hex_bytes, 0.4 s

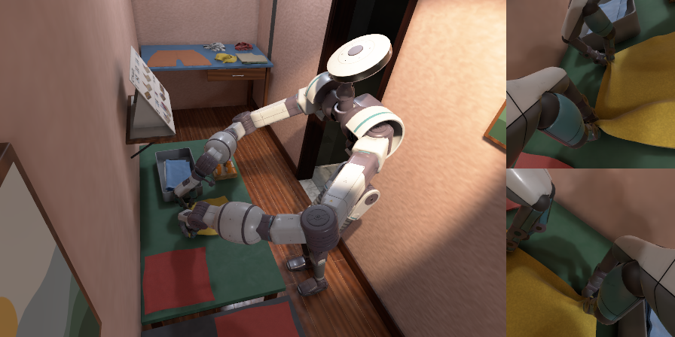R -249 1083 1046, 1 100 0, -94 1 -33, 0, tips 18 39 152, 28 58 153, 5 60 153. L -201 1083 883, -1 100 0, 72 0 -69, 0, tips 22 -44 154, 30 -65 156, 6 -63 153. Base. Camera 1110, 4 62 78, 100 -7 0

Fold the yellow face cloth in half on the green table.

8008008008008008008207F662784D8079F78187F79C48238008008008008008008057E3A5385680460B8117FE66781C800800800
